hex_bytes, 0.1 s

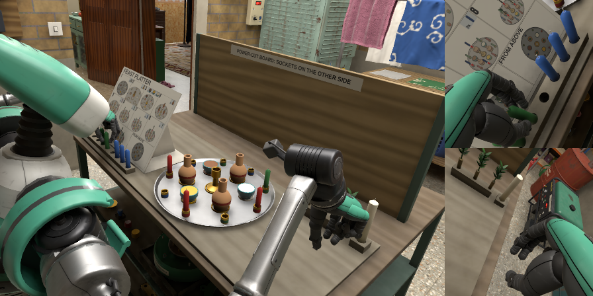R 221 412 473, 0 100 -1, 83 1 56, 23, tips 15 28 124, 24 66 125, 6 66 125, -10 40 66, -22 39 59. L -393 550 1114, 0 100 0, -99 0 -14, 16, tips 15 -32 125, 24 -63 126, 6 -63 125, -10 -41 66, -22 -39 59. Base. Camera 620, 3 45 89, 100 -7 0

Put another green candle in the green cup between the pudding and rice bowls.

800800800800800800C2C8008008008008008008008008008008008008008008007FF7FF80D800800800ED48017F180080081C80080080E800800800800800800800800800800
